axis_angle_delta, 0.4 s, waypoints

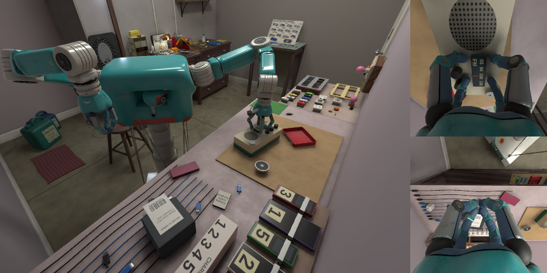R 479 -73 264, 0 0 -100, 0 100 0, 5, tips 0 -9 123, 9 0 123, 0 9 123, -9 0 123. L 285 514 85, 1 0 -100, -22 -97 0, 53, tips 0 34 123, 34 0 123, 0 -33 123, -34 0 123. Base. Camera 1000 192 598, -79 7 -60, 11 99 -2

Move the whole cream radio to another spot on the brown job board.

right position: 0.0 0.0 0.0; gripper: 0.4; thumb: 0.0 0.0 0.0; index: 0.0 0.0 0.0; middle: 0.0 0.0 0.0; ring: 0.0 0.0 0.0
left position: 0.4 -0.9 2.5; rotation: -0.94 0.29 0.17 0.1; gripper: 5.5; thumb: 0.0 0.0 0.0; index: 0.0 0.0 0.0; middle: 0.0 -0.1 0.1; ring: -0.1 0.0 0.0
base: 0.0 0.0 0.0
